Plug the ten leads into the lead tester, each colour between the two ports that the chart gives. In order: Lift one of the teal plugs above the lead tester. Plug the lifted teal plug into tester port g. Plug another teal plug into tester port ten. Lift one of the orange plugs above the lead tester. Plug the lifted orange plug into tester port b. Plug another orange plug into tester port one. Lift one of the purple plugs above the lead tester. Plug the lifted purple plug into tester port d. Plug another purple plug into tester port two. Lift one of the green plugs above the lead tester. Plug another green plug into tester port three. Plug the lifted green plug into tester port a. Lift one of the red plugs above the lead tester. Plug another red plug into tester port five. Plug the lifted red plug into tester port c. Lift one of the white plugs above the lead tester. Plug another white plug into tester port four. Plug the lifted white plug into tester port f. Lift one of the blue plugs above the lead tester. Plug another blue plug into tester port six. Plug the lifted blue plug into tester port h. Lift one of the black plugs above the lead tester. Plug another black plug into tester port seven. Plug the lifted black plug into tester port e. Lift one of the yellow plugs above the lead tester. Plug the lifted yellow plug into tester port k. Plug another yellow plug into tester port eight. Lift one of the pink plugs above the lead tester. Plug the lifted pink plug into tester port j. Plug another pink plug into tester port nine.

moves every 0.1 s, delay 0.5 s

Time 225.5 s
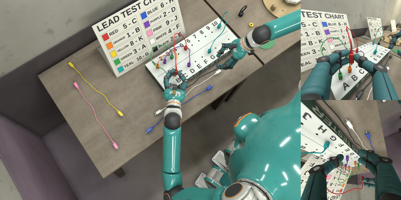C572 R577801399450587496508500400035t500473646i512526647m488526647e675727417 L526795381508519598600500491009t500515645i512489646m488489646e524808253

hold
R499500499 L499500499 B500499500
R498500499 L497500498 B499497500
R497500498 L497500498 B499496500
R496500498 L497500498 B499495500
R495500497 L495500497 B498494500
R494500496 L493500496 B498493500
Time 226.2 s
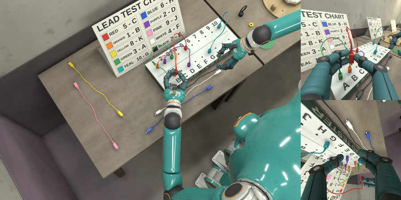C572 R577801399450587496508500400035t500473646i512526647m488526647e676727417 L526795381508519598600500491009t500515645i512489646m488489646e524808253

R494500495 L493500495 B498492500
R492500495 L493500494 B498491500
R491500494 L492501494 B497490500
R491500493e488503504 L491500494 B497489500
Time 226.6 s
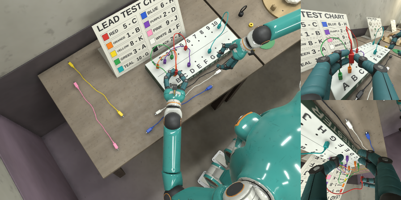C572 R577801399450587496508500400035t500473646i512526647m488526647e676728418 L526795381508519598600500491009t500515645i512489646m488489646e524808253

R491500493 L490500493 B497489500
R489500493 L489500492 B497488500
R488502492 L489502492 B496487500
R488500492 L488499492 B496486500
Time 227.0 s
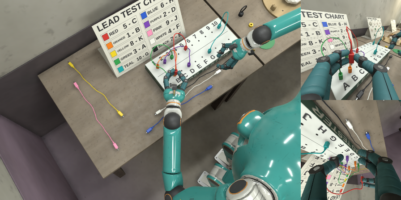C572 R577801400450587496508500400035t500473646i512526647m488526647e675730422 L526795381508519598600500491009t500515645i512489646m488489646e525806252

R488499491 L488499492 B496485500
R487499491 L488499491 B496485500
R487500491 L487501491 B496484500
R487500490 L486500490 B496484500
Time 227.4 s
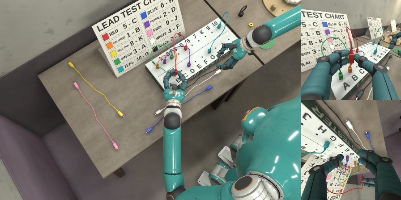C572 R577801399451587496508499400035t500473646i512526647m488526647e674733427 L525796380508519598600500492009t500515645i512489646m488489646e526803251

R486500490 L486500491 B495484500
R486500491 L486500490 B495484500
R487500490 L486500490e491488489 B495484500
R487500490 L486500490e491488489 B496483500
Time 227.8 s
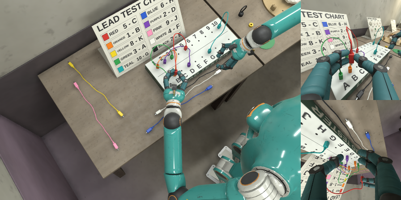C572 R577801399450587496508500400035t500473646i512526647m488526647e672736432 L526795380508519598600500491009t500515645i512489646m488489646e528799250

R486500490 L487500491e493490490 B496483500
R486500491 L487500491e495491491 B496484500
R486500491 L486500490e497493491 B496485500
R487500490 L486500490e499495492 B496485500
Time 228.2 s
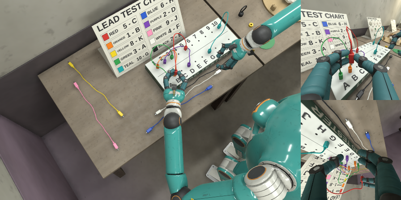C572 R577801399450587496508500400035t500473646i512526647m488526647e670740438 L526796380508519598600500491009t500515645i512489646m488489646e531795250

R487500491 L487500491500499500500 B495485500
R488500492 L488500492 B496485499
R489500491 L489501491 B496486500
R489500492 L488500492 B496487500
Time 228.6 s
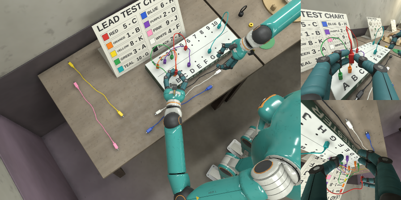C572 R577801399450587496508500400035t500473646i512526647m488526647e668743442 L526796381508519598600500491009t500515645i512489646m488489646e534790250

R489500493 L489500492 B497487500
R490500493 L490499493 B497488500
R491500494 L491500495 B497489500
R492500494 L492500494 B497490500
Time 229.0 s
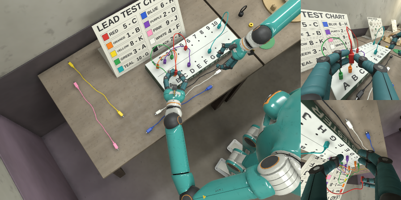C572 R577801399451587496507500400035t500473646i512526647m488526647e666745446 L526796380508519598600500492009t500515645i512489646m488489646e539789251

R492500494 L493500494 B498491500
R493500495 L493500495 B498492500
R494500496 L494501496 B498493500
R495500497 L495501497 B498495500
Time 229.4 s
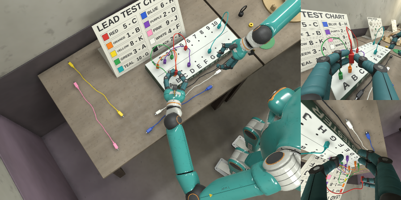C572 R577801400450587496508500400035t500473646i512526647m488526647e665747448 L526795380508519598600500492009t500515645i512489646m488489646e545789252

R496500497 L496499498 B499496500
L497500498 B499497500
R498500499 L498500499 B499498500
hold
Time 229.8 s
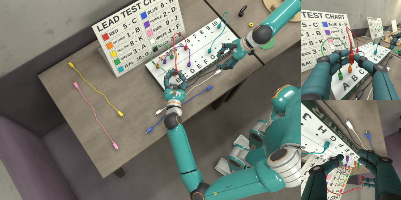C572 R577801399450587496507500400035t500473646i512526647m488526647e664748449 L526795380508519598600500492009t500515645i512489646m488489646e549790254

R500500499
hold
hold
hold
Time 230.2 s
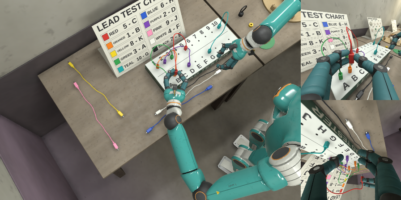C572 R577801399450587496507500400035t500473646i512526647m488526647e663748450 L526795380508519598600500492009t500515645i512489646m488489646e551790255

L502501501500498500500
L503502502500496501500
L506504503500493501500
L509505503501490501500
